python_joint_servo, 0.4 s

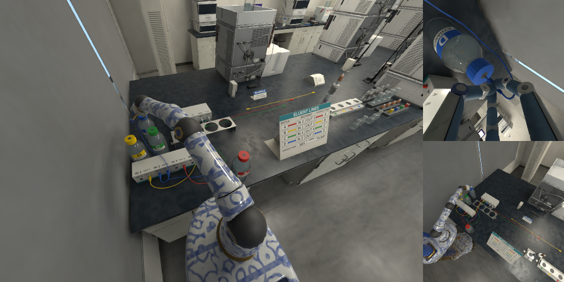R joints -10 65 31 41 -48 30 24, 844 286 260, 74 25 -63, 59 20 78, 0, tips 0 -3 137, 10 2 143, -11 2 143. Torso joints 576. Base. Camera 14 124 797, 62 -23 -75, -35 -94 0
arm.servo_j([-0.177, 1.142, 0.549, 0.710, -0.831, 0.519, 0.421])
arm.gripper.move(0.000)
arm.move_thumb(0.000, -0.003, 0.137)
arm.move_index(0.010, 0.002, 0.143)
arm.move_middle(-0.011, 0.002, 0.143)
torso.move(0.576)
base.move(0.000, 0.000, 0.000)

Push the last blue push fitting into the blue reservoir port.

arm.servo_j([-0.179, 1.147, 0.542, 0.714, -0.833, 0.508, 0.428])
arm.gripper.move(0.018)
arm.move_thumb(0.000, 0.008, 0.130)
arm.move_index(-0.019, -0.011, 0.118)
arm.move_middle(0.018, -0.010, 0.119)
